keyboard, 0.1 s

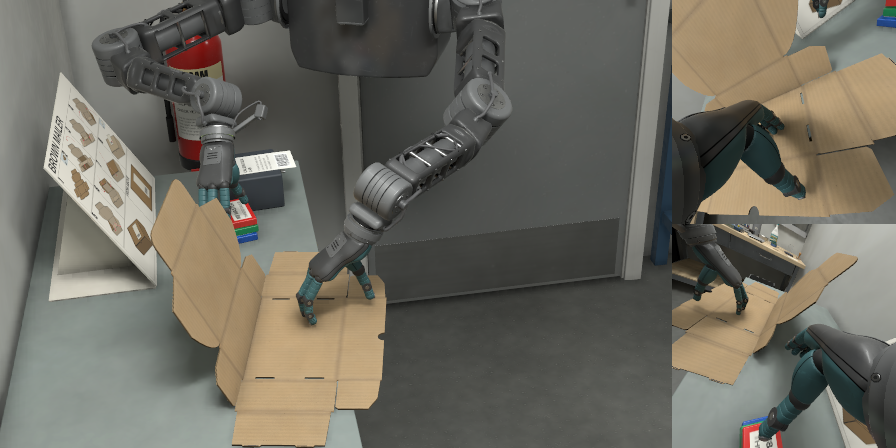R -241 994 1727, 16 98 -10, -20 -6 -98, 96, tips 15 -22 118, 21 109 123, 4 108 124, -12 109 120. L -51 1053 1526, 12 99 2, 96 -12 25, 92, tips 15 7 124, 21 -101 125, 4 -101 125, -12 -101 121. Base. Camera 1897, -3 51 86, 100 5 0

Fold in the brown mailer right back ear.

R> d3 f5 s7 e3 l1 thumb 0 3 2 index 0 -3 0 middle 0 -3 0 ring 0 -4 0 L> z3
